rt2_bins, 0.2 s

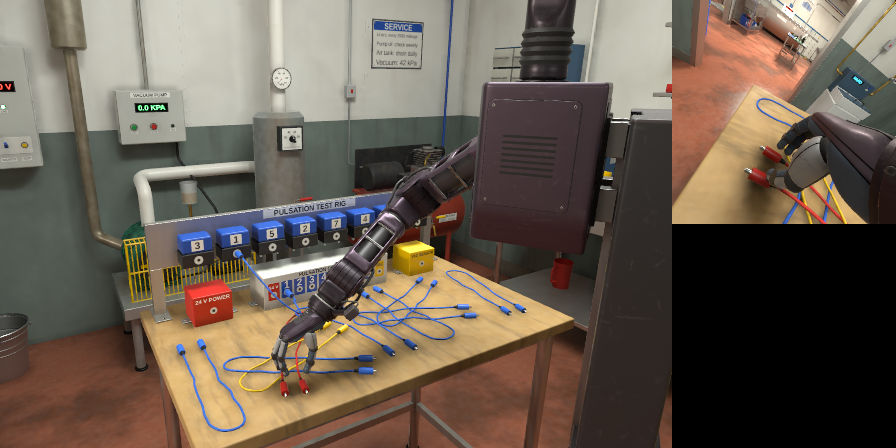R 434 61 867, -5 17 -98, 70 71 8, 28, tips 13 19 104, 18 60 105, 3 60 105, -10 60 102, -23 62 92. Base. Camera -54 749 1414, 48 -83 -28, -87 -50 0

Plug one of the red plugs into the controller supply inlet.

0 128 134 125 127 125 127 165 128 128 128 128 128 128 128 128 128 128 128 128 128 128 128 128 128 128
